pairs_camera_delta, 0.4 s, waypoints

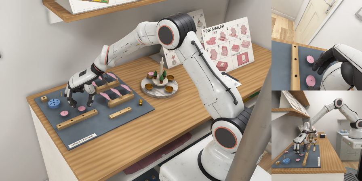R -266 62 1299, -6 80 60, -100 -2 -7, 47, tips 21 32 177, 34 100 178, 9 101 178, -14 57 93, -30 55 85. Base. Camera 898, 4 -80 -60

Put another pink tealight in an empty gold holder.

position x=-2 y=+21 z=+16 rotation rx=+0.0 ry=-0.6 rz=+0.0 grip=+1 thumb thumb_x=+0 thumb_y=+0 thumb_z=+0 index index_x=+0 index_y=-1 index_z=+0 ring ring_x=+0 ring_y=+0 ring_z=-1 little little_x=+0 little_y=+0 little_z=+0 | base forward=+0 left=+0 turn_left=+0.0
